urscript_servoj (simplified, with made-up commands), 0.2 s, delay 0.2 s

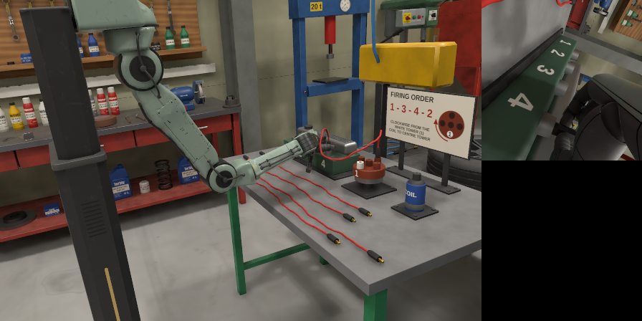R joints 2 23 79 58 -44 -135, 835 94 111, 95 -5 -30, 6 100 4, 2, tips 21 42 128, 25 71 131, 8 55 75, -14 52 68. Torso joints 602. Base. Camera -149 -1023 575, 42 85 -32, 88 -47 -8
servoj([0.0365, 0.4014, 1.3816, 1.0108, -0.7738, -2.3631])
rq_move(251)
set_thumb([0.021, 0.042, 0.128])
set_index([0.025, 0.071, 0.131])
set_middle([0.008, 0.055, 0.075])
set_ring([-0.014, 0.052, 0.068])
set_torso([0.602])
set_base([0.000, 0.000, 0.0000])

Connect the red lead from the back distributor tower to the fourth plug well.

servoj([0.0370, 0.4044, 1.3735, 1.0113, -0.7745, -2.3680])
rq_move(247)
set_thumb([0.021, 0.041, 0.127])
set_index([0.024, 0.073, 0.131])
set_base([0.000, 0.000, 0.0003])
